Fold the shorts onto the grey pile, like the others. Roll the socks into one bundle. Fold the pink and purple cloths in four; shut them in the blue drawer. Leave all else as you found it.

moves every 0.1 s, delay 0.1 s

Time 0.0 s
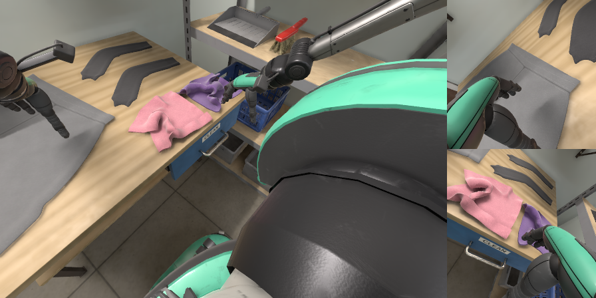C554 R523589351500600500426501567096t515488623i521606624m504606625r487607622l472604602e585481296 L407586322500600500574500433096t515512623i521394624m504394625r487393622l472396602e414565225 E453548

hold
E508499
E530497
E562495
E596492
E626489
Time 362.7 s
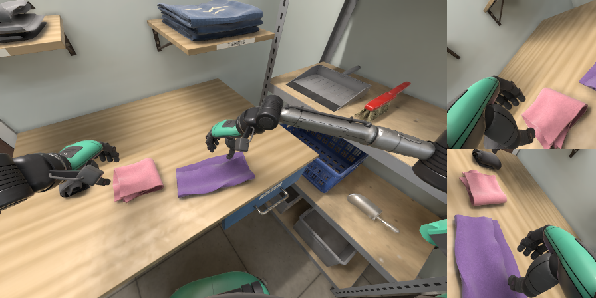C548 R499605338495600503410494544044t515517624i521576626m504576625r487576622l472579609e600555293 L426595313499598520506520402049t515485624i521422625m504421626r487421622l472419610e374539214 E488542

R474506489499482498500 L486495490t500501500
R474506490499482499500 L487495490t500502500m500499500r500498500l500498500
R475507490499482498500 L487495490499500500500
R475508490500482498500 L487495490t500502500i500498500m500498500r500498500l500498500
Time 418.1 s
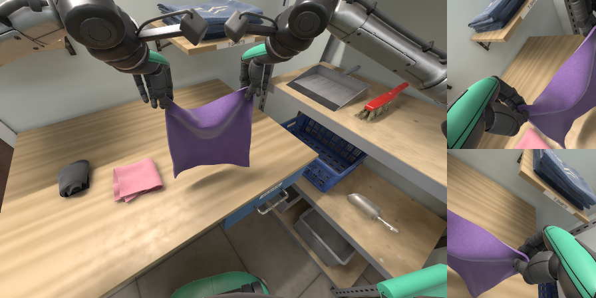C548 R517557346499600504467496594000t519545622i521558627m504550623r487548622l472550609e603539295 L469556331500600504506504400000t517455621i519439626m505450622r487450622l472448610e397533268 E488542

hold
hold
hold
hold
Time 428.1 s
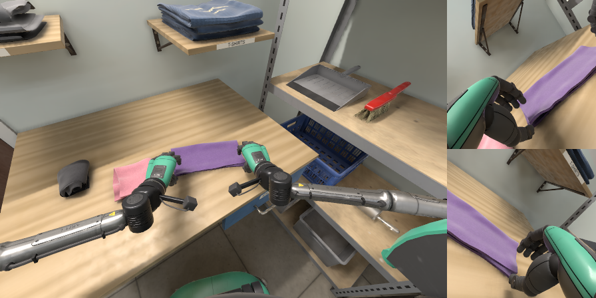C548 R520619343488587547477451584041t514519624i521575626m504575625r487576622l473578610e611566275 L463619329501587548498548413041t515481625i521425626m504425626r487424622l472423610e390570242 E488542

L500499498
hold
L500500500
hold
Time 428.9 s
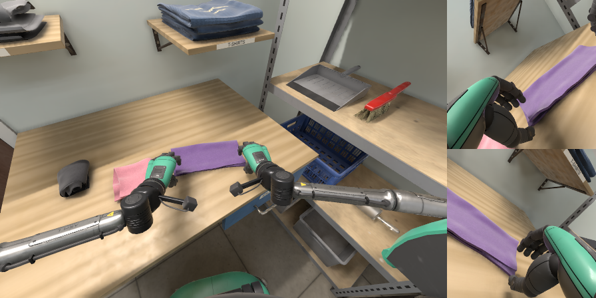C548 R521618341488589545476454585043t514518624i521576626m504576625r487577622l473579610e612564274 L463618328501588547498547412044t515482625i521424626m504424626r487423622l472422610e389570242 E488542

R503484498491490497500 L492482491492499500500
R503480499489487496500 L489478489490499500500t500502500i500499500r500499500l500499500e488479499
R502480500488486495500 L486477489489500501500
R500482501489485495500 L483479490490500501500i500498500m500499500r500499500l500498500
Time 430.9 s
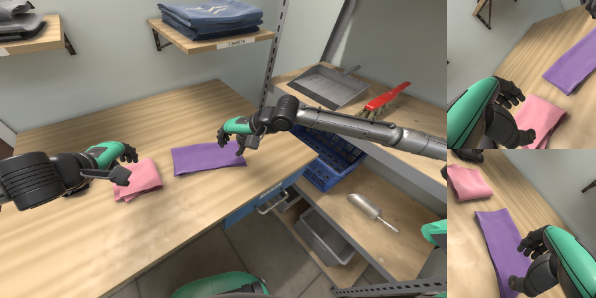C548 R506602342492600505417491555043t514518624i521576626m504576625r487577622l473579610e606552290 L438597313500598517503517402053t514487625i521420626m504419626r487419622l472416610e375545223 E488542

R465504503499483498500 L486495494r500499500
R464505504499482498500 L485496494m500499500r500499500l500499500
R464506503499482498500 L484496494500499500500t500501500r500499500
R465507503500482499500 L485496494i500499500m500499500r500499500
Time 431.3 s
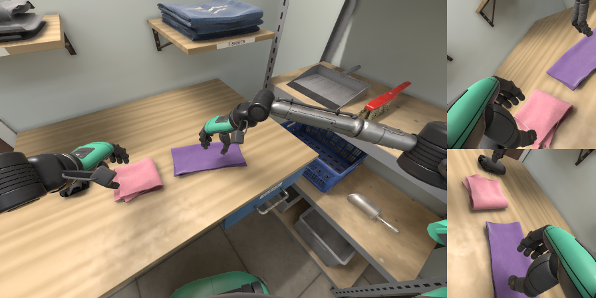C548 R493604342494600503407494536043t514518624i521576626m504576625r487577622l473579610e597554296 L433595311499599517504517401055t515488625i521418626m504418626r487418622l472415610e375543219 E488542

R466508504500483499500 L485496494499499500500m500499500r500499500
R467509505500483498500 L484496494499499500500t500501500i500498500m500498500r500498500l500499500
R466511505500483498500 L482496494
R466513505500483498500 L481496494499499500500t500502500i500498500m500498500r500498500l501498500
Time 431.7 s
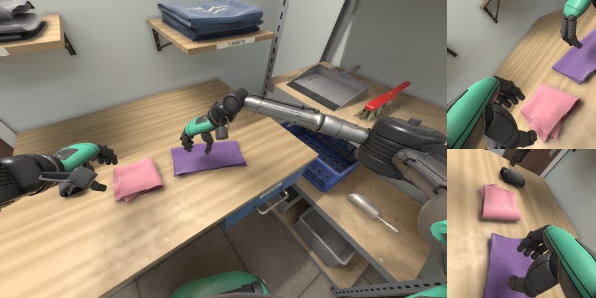C548 R480608344496600501401496512043t514518624i521576626m504576625r487577622l473579610e582557303 L426594309499599516506516401057t515489625i521417626m504417626r487416622l472414610e374539212 E488542

R465517506500483497500 L479497495
R466520507501483497500 L478497496t500502500i500498500m500498500r500498500l500498500
R471522506501484497500 L481498496499500500500
R478521504501485498500 L486498497
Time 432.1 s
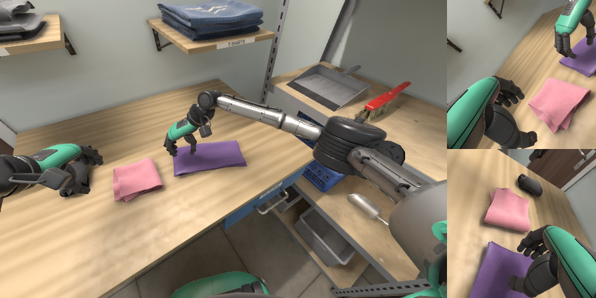C548 R466615346500600500401500488043t514518624i521576626m504576625r487577622l473579610e562560307 L418592307499599515506515401061t515491625i521415626m504415626r487414622l472412609e375535205 E488542

R487519502501490499500e471501499 L493498498l500499499
R494517500 Ll500498499
R499512501
R500508500 Ll499498499
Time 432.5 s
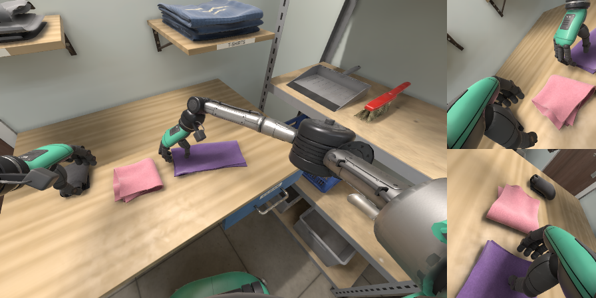C548 R461624347502600501403502476043t514518624i521576626m504576625r487577622l473579610e549562307 L415592306499599514506514401062t515491625i521414626m504414626r487414622l473413610e375534202 E488542

R500503500 Ll499498499
L500500500
Ll500498499
L500500500l499496499
Ll499496499
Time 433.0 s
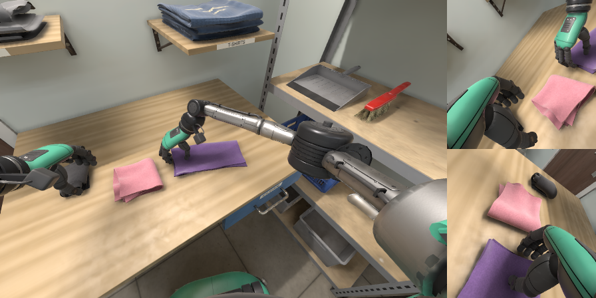C548 R461624347502600501403502476043t514518624i521576626m504576625r487577622l473579610e549563306 L415592306499599514506514401062t515491625i521414626m504414626r487414622l473415610e375534202 E488542

R500500500
R500501500 Ll500498499
R500503500
R500505500
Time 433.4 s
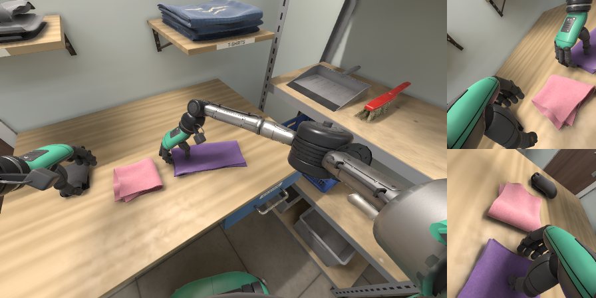C548 R461625347502600501403502477043t514518624i521576626m504576625r487577622l473579610e549563306 L415592306499599514506514401062t515491625i521414626m504414626r487414622l472411609e375534202 E488542

R500506500
R500506500t501500500 Ll499498499
R500506500
R500507500
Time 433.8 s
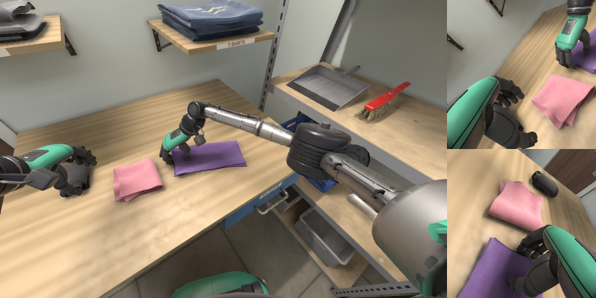C548 R461626347502600501403502477043t515518624i521576626m504576625r487577622l473579610e548563306 L415592306499599514506514401062t515491625i521414626m504414626r487414622l473414610e375534202 E488542

Ll499496499
hold
Ll500497499
Ll500498499
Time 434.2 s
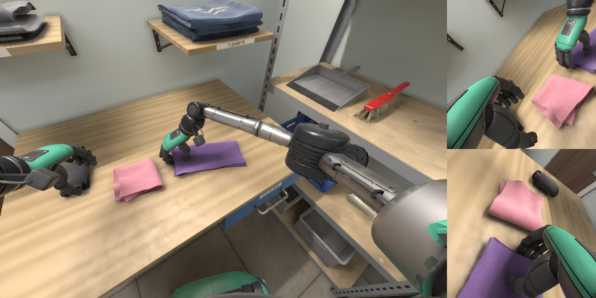C548 R460627348502600501403502477044t515517624i521576626m504576625r487577622l473579610e547563306 L415592306499599514506514401062t515491625i521414626m504414626r487414622l472412610e375534203 E488542

hold
Rt500503500i500498500m500498500r500497500l500499500 Ll500501500
Rt500505500i500497500m500499500r500493500l500494500 Ll500501500
Rt501512498i500493499m500497499l500493500
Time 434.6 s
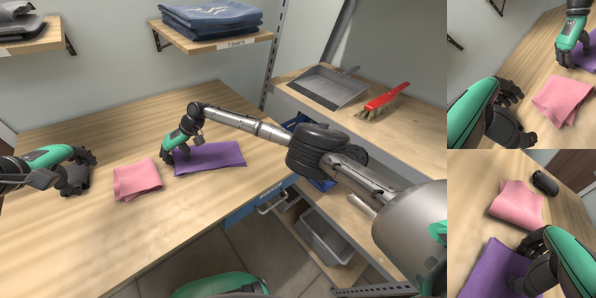C548 R460627348502600501403502477043t515517624i521576626m504576625r487576622l473579610e547563306 L415592306499599514506514401062t515491625i521414626m504414626r487414622l472411609e375534203 E488542

Rt501519497i500491498m500495499
Rt502521496i500491498m500495499r500498500l500497500
R500506499499500501500t502521495i500491498m500494499r500497500l500497500
Rt502516496i500492499m500494499r500496500l500496500
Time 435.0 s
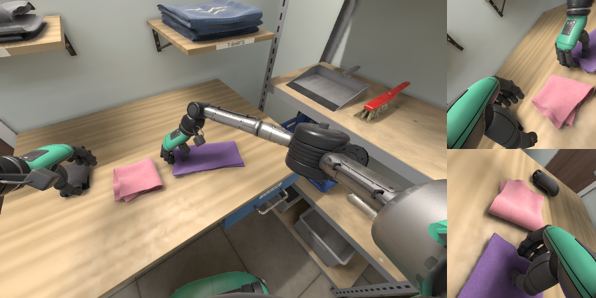C548 R461627348502600501403503477024t515529622i521567624m504571624r487570622l473572610e547563306 L415592306499599514506514401062t515491625i521414626m504414626r487414622l472412609e375534202 E488542

Rt501509498r500495500l500495500
Rt501507499i499495500m500495500r500495500l500495500
Rt501506499r500496500l500496500
Rt501508498i500494499m500495500r500496500l500496499
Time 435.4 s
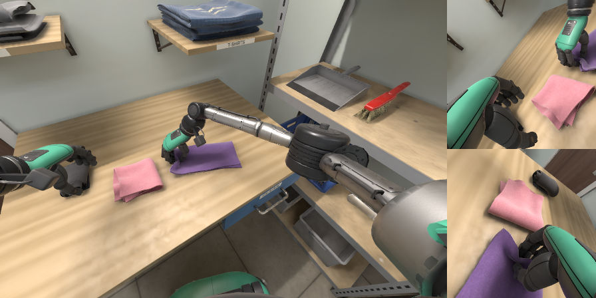C548 R461627348502600501403502477011t516538621i521562624m504566624r487565622l473566610e547564306 L415592306499599514506514401062t515491625i521414626m504414626r487414622l472412609e375534202 E488542

Rt501509498i500494498m501495499r500496500l500497500
Rt501511497i500492498m501495499l500497500
R500505499t501513495i500491497m500494498r500497500
Rt502517493i500489496m500494498l500498500
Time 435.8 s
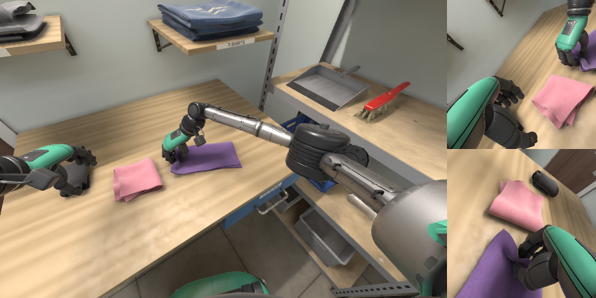C548 R461627347501600501403502477008t516538622i521560624m504563624r487560622l473562609e547564306 L415592306499599514506514401062t515491625i521414626m504414626r487414622l472412609e375534202 E488542

Rt503522490i499487495m500492497r500498500l500498500
Rt503522490i499486495
Rt503523490i499486495
Rt503524489m501492497r500498500l500499500
Ri499485494m501491497l500498500
Rr500498500
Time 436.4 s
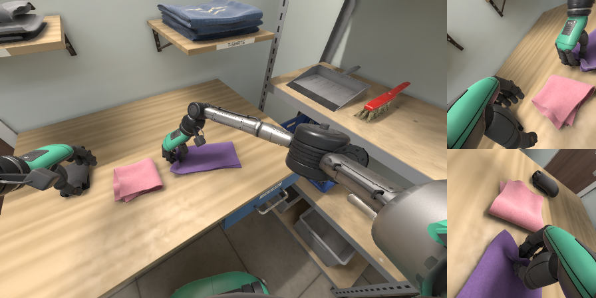C548 R461627347501600501403502477005t516540622i521559624m504561624r487557622l473559609e547564306 L415592306499599514506514401062t515491625i521414626m504414626r487414622l472412609e375534202 E488542

Rt503524488
Ri499484494m500491497
Rt503525488
Rr500498500l500499500
Ri500484494m500490497
Rt504526488
Ri500483493m501490496r500498500l500499500
Rt503527487m501489495l500498500
Rt503527487m501489496
hold
R502503500
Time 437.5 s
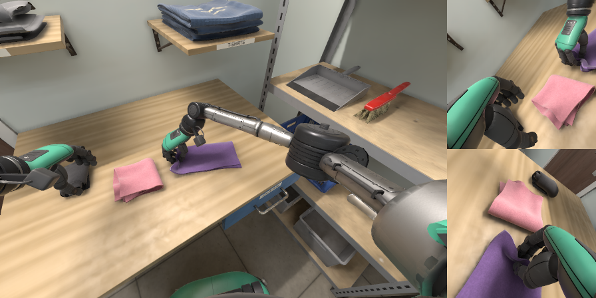C548 R460627347501600501403501477004t516540622i523557625m504560626r487554622l473555609e547564306 L415592306499599514506514401062t515491625i521414626m504414626r487414622l472412609e375534202 E488542

R503501500i497483493r500498499
R504496500499500501500t503527487
R506490501499500503500i498482493
R507485501499500503500t504527487m500489495l499499500
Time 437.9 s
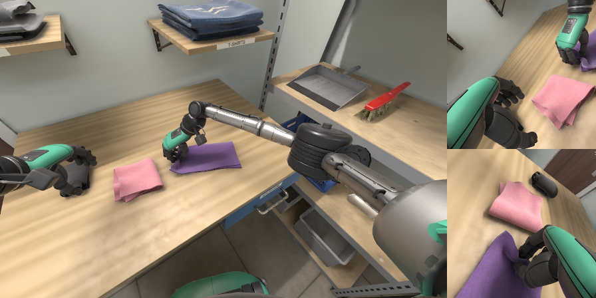C548 R462625347501600500403501477003t515540622i519557625m504560626r487554622l473555609e549563306 L415592306499599514506514401062t515491625i521414626m504414626r487414622l472412609e375534202 E488542

R507483501499500503500t504528486r500498500
R506483501499500503500i500482492m501488495
R505484501
R504488501500500502500
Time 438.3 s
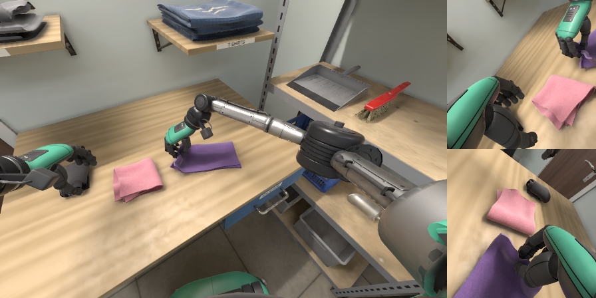C548 R464619348496600499403496477003t515540623i519557625m504559626r487553622l472554609e554563307 L415592306499599514506514401062t515491625i521414626m504414626r487414622l472412609e375534202 E488542

R503492501
hold
R500498500499500500500
hold
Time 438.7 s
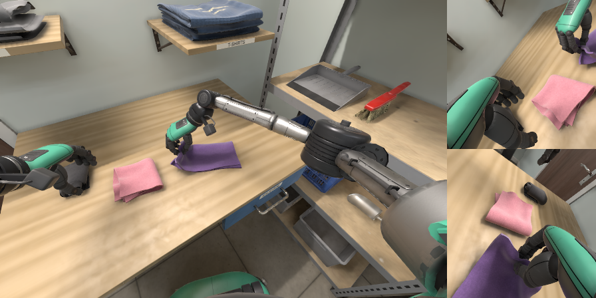C548 R465616348495600499403495477003t515540623i519557625m505559626r487553622l472554609e556562307 L415592306499599514506514401062t515491625i521414626m504414626r487414622l472412609e375534202 E488542

hold
hold
R503497500500500501500
R505493501500500502500
R510488502499501504500
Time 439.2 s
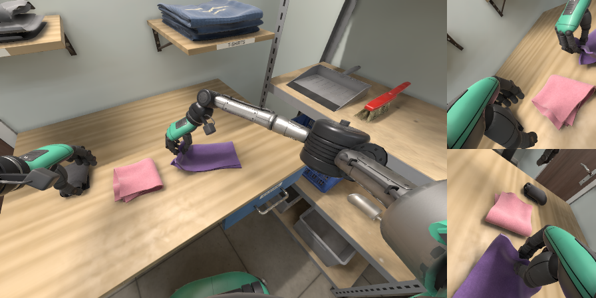C548 R465616348494600498403494477003t515540623i519557625m505559626r487553622l472554609e556562307 L415592306499599514506514401062t515491625i521414626m504414626r487414622l472412609e375534202 E488542

R514484502499501506500e520497500
R518482502498501507500
R520483503498501508500
R522485503498501508500
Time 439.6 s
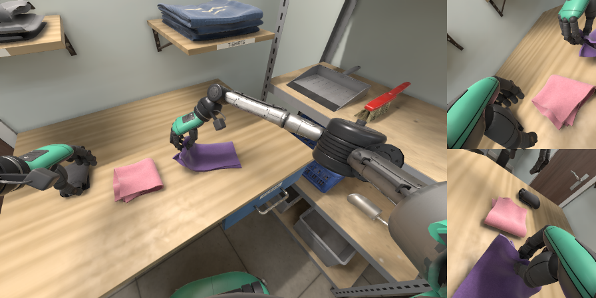C548 R470610349487599497403487478003t515540622i519557625m505559626r487553622l472554609e563561307 L415592306499599514506514401062t515491625i521414626m504414626r487414622l472412609e375534202 E488542

R524487503498500509500
R525489503498500509500m500488495
R526493503498500509500
R526499504498500510500l500499500
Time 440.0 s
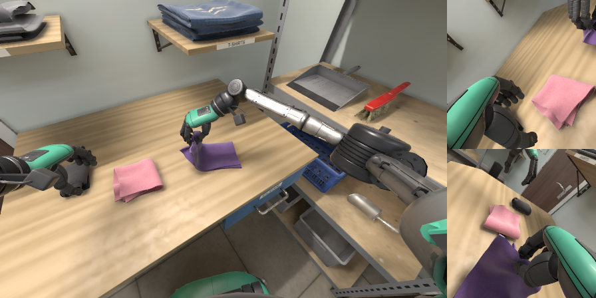C548 R479604350475597495406475479003t515541622i519557625m505560626r487553622l472554609e573563304 L415592306499599514506514401062t515491625i521414626m504414626r487414622l472412609e375534202 E488542

R525506504497500510500i501481492
R524513504497500510500r501498500
R523516503497500510500
R523518503497500510500t502528486
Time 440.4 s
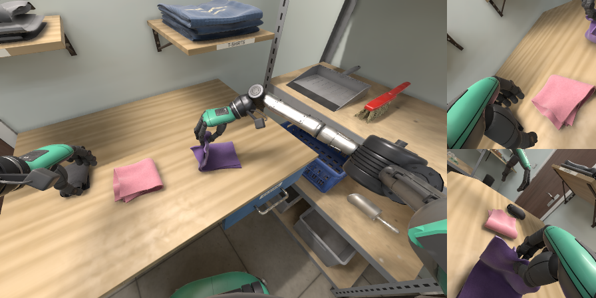C548 R488606352462592492410461480002t517541622i524557625m504560627r487552622l472553609e580568300 L415592306499599514506514401062t515491625i521414626m504414626r487414622l472412609e375534202 E488542

R521517504498500510500e504510492
R519515503498499509500i494482492m500487494e502508494
R517513503498500508500e500507496
R515512503499500507500i496481492
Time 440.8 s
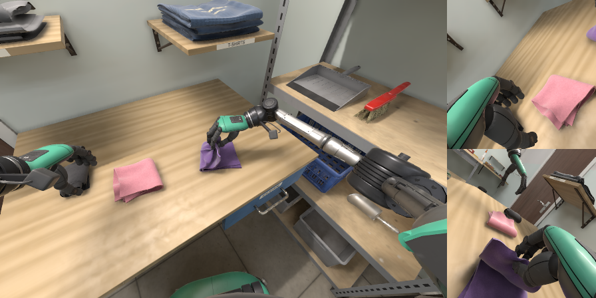C548 R496612353450586489416449482002t517541622i524558626m504560627r488551622l472553609e582572296 L415592306499599514506514401062t515491625i521414626m504414626r487414622l472412609e375534202 E488542

R515512503499500506500i499480492
R514512502499500506500
R514512502498500506500t504528486l500499500
R513513503498500506500
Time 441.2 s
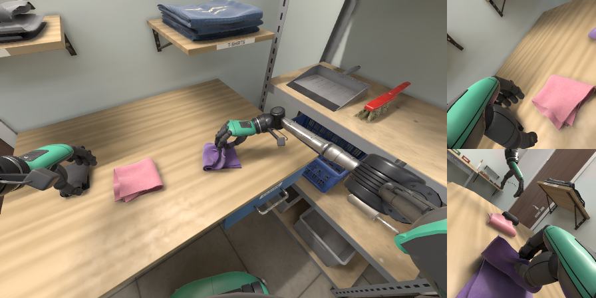C548 R503617354441580487422440483002t514541622i516558626m503558626r488551622l472553609e581575294 L415592306499599514506514401062t515491625i521414626m504414626r487414622l472412609e375534202 E488542

R512512503499500506500
R509509502499500505500
R506506501
hold
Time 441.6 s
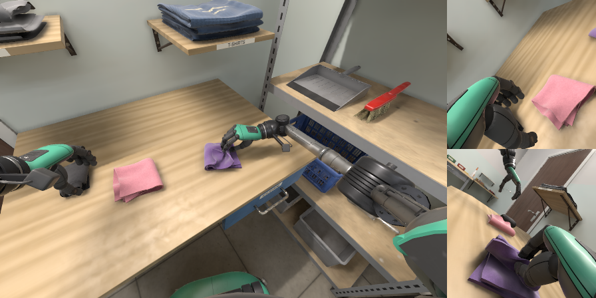C548 R507621355435575486427434484001t514542622i516558626m503559626r488551622l472552609e578577294 L415592306499599514506514401062t515491625i521414626m504414626r487414622l472412609e375534202 E488542

hold
hold
R500499500
R501497500500500499500t504520492i504483494m502491496r500501499l500502500
R501496500501500498500t502503499i505495498m502499498r500507500l500508500
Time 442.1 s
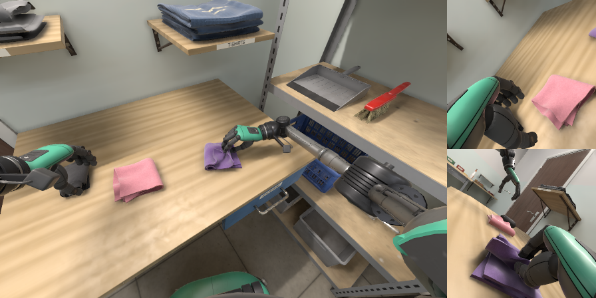C548 R507622355435575486427433484001t514542622i516558626m503559626r488552622l472552609e577577295 L415592306499599514506514401062t515491625i521414626m504414626r487414622l472412609e375534202 E488542

R501495500t500495501i504499499m501500498r500507499
R500496500500500498500t499487501i502506499m500505498r500510500l500509500
R500496500500500498500t498492501i501503499m500501499r500503500l500504500
R500496500500500498500t499490501i500507500m500506500r500507500l500507500
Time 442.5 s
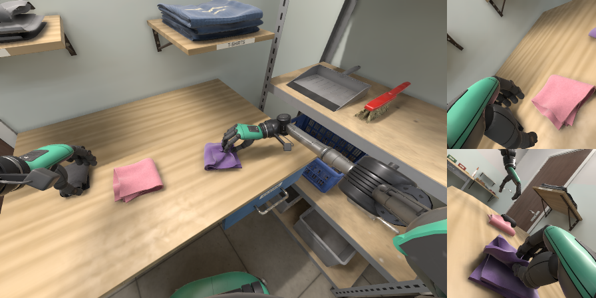C548 R508620355437576486426435484009t516536624i521559625m504560625r488559622l472560609e579576294 L415592306499599514506514401062t515491625i521414626m504414626r487414622l472412609e375534202 E488542

R500495500501500498500t500496500i500503500m500503500r500504500
R500495500t500493500i500508500m500508500r500509500l500509500
R501495500501500498500t500498500i500503500m500502500r500503500l500504500
R503496500501500495500t500494500i500507500m500506500r500507500l500507500
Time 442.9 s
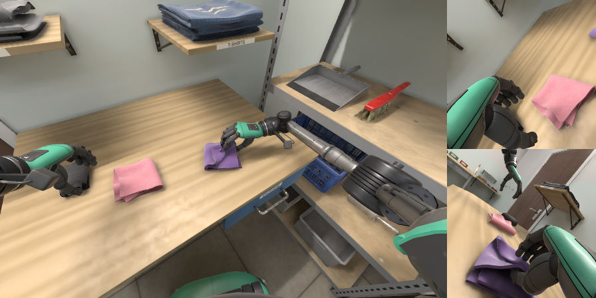C548 R508618355439578487424438483027t515526624i521568625m504568625r488568622l472570610e581575294 L415592306499599514506514401062t515491625i521414626m504414626r487414622l472412609e375534202 E488542

R506496501501500492500t500491500i500509500m500509500r500509500l500510500
R510496502502500491500
R512496503502500490500
R515496503502500490500
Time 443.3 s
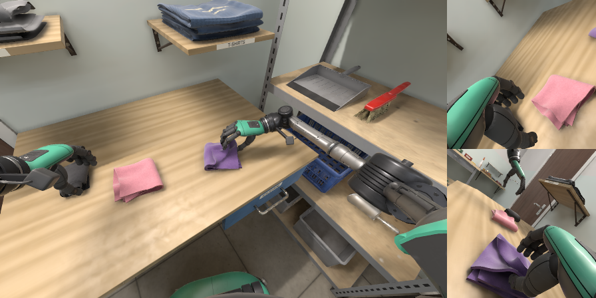C548 R510617356446584488418445482043t515518624i521576625m504576625r488577622l472579610e584573294 L415592306499599514506514401062t515491625i521414626m504414626r487414622l472412609e375534202 E488542

R514495503502500491500e511488502
R510496501501500494500
hold
hold
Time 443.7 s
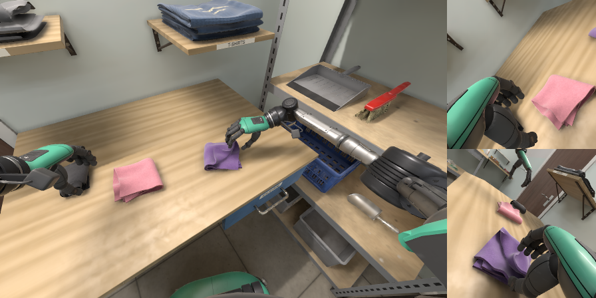C548 R516616357457590491412456481046t515516624i521577625m504577625r488578622l472580610e588569295 L415592306499599514506514401062t515491625i521414626m504414626r487414622l472412609e375534202 E488542

hold
hold
R503496501501501498500
R507492501501503496500
R512485500501505492500
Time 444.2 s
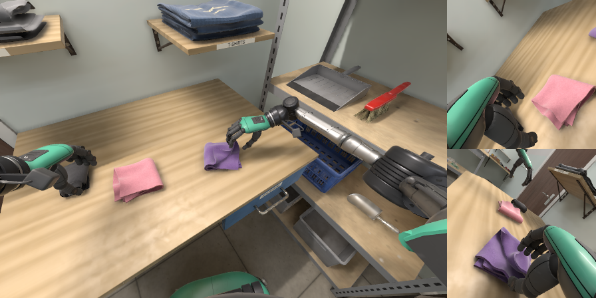C548 R517615357459591491411458481046t515516624i521577625m504577625r488578622l472580610e588569295 L415592306499599514506514401062t515491625i521414626m504414626r487414622l472412609e375534202 E488542

R516481498501508489500
R516479496501512489500
R514481493501515491500
R511483491500515493500
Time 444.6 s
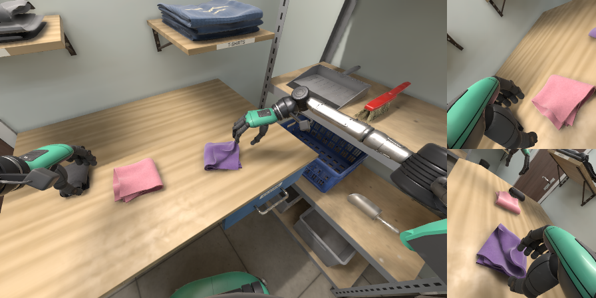C548 R523608357471596497405471493046t515516624i521577625m504577625r488578622l472580609e598563292 L415592306499599514506514401062t515491625i521414626m504414626r487414622l472412609e375534202 E488542

R509485490500515494500
R506489491500511496500
R504492493500508498500
hold
